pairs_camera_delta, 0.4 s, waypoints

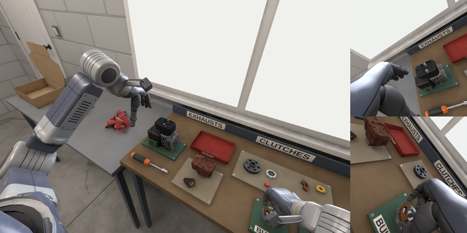R 302 308 522, 0 79 61, 4 -61 79, 30, tips 15 15 124, 15 77 125, 6 44 70, -10 41 62, -21 39 56. L -121 -10 587, 0 79 61, -34 57 -75, 96, tips 15 12 123, 21 -106 124, 4 -106 125, -13 -107 122, -28 -104 102. Base. Camera 1475, 0 -79 -61

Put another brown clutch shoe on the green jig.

R: position x=+0 y=+1 z=+2 rotation rx=+0.9 ry=-1.0 rz=+0.4 grip=-15 thumb thumb_x=+0 thumb_y=+4 thumb_z=+0 index index_x=+0 index_y=-4 index_z=+0 middle middle_x=+0 middle_y=+0 middle_z=+0 ring ring_x=+0 ring_y=+0 ring_z=+0 little little_x=+0 little_y=+0 little_z=+0 | L: position x=+0 y=+0 z=+0 rotation rx=+0.1 ry=+0.0 rz=+0.0
